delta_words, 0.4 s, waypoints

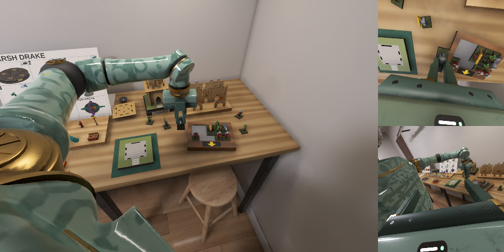R 291 185 47, -86 7 51, 51 12 85, 110. L -31 429 477, -1 100 -1, 100 1 7, 14. Base. Head 41 44. Camera 1382, 0 69 72, 100 0 0

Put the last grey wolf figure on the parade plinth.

R right 0 tipaway 0 L right 41 down 6 away 19 cw 3 close 2 B500500500
